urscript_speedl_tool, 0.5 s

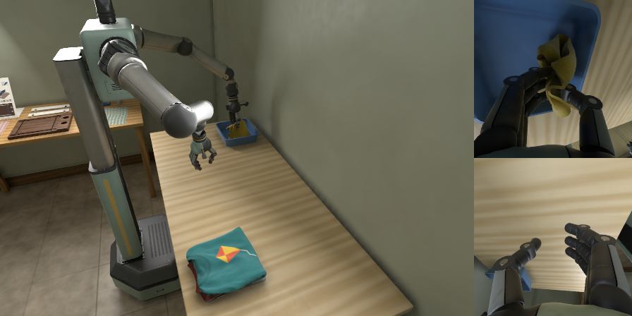R -151 743 1035, 5 98 17, -94 11 -33, 39, tips 0 -29 145, 23 27 147, 0 27 147, -23 28 147. L 3 799 1515, 15 95 -27, 32 -31 -90, 9, tips 0 12 144, 23 -9 145, 0 -15 147, -23 -9 145. Base. Camera 897, 0 57 82, 100 0 0

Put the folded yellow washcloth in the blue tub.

speedl(in_tool([0.000, 0.000, 0.000, 0.00, 0.00, 0.00]), a=5) # right
rq_move(176) # right
set_thumb([0.000, 0.000, 0.000]) # right
set_index([0.000, 0.000, 0.000]) # right
set_middle([0.000, 0.000, 0.000]) # right
set_ring([0.000, 0.000, 0.000]) # right
speedl(in_tool([-0.001, -0.054, 0.031, -0.15, 0.00, 0.00]), a=5) # left
rq_move(255) # left
set_thumb([0.000, 0.000, 0.000]) # left
set_index([0.000, 0.000, 0.000]) # left
set_middle([0.000, 0.000, 0.000]) # left
set_ring([0.000, 0.000, 0.000]) # left
set_base([0.000, 0.000, 0.000])
